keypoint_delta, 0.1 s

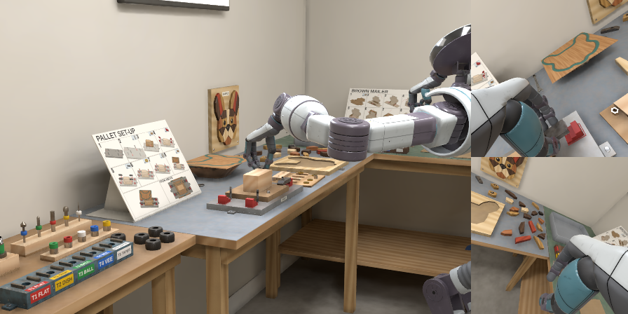R 818 331 2837, 0 100 -1, -63 1 77, 14, tips 22 34 153, 23 82 155, 8 55 93. L 87 459 2317, -1 100 1, 90 1 -44, 19, tips 22 -32 153, 34 -72 154, 9 -71 154. Base. Camera 555, 0 18 98, 100 1 0

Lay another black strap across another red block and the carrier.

R500500501502501496496501503t500500500i500500500m500500499 L500506500487500505513500492t502484496i498507497m499508496 B500500500
